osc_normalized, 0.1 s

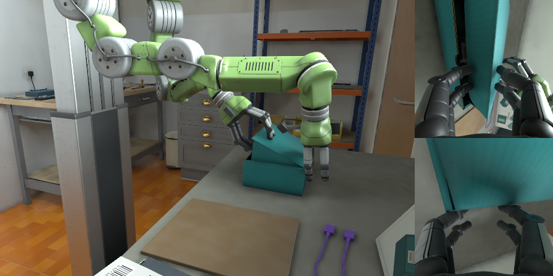R 674 -66 913, 12 29 -95, -4 96 29, 50, tips 19 -33 147, 18 33 146, -18 33 146, -18 -32 146. L 519 -30 960, 72 0 -69, 69 0 72, 40, tips 19 29 147, 18 -27 146, -18 -27 147, -18 29 147. Base. Camera 682 -833 1189, -37 89 -27, 92 38 1

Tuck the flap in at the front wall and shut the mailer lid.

[0.029, -0.029, 0.050, -0.001, 0.002, -0.014, 0.21, 0.000, 0.000, 0.000, 0.000, 0.000, 0.000, 0.000, 0.000, 0.000, 0.000, 0.000, 0.000, -0.015, 0.005, 0.003, 0.001, 0.093, -0.014, 0.42, 0.000, 0.000, 0.000, 0.000, 0.000, 0.000, 0.000, 0.000, 0.000, 0.000, 0.000, 0.000, 0.000, 0.000, 0.000]
